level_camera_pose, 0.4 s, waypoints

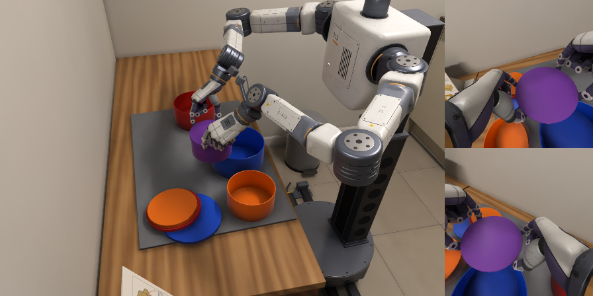R -62 720 993, 8 94 -33, -97 0 -24, 44, tips 4 8 123, 12 89 125, 6 45 65, -10 42 57, -22 41 52. L -23 722 882, -14 95 29, 92 1 40, 44, tips 5 -7 123, 12 -88 125, 6 -45 65, -10 -42 58, -21 -41 53. Base. Camera 935, -1 64 77, 100 1 0
R485680498508594467403500476044t500500500i500500500m500500500r500500500l500500500 L494680471486595529592501540044t500500500i500500500m500500500r500500500l500500500 B500500500

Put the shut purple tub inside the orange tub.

R516684466508593465402500478029t510507501i503491501 L523685442488594531594500535029t510497501i503506501l501500500
